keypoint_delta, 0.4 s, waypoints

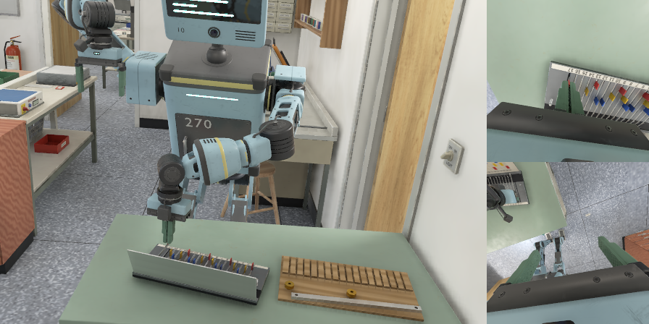R -387 307 1322, 0 100 0, -99 0 10, 110. L -159 673 1140, -1 100 0, 97 1 -25, 2. Base. Camera 1477, 3 35 94, 100 -8 0

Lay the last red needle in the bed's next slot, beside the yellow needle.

R500500500 L501512503493500491502500489
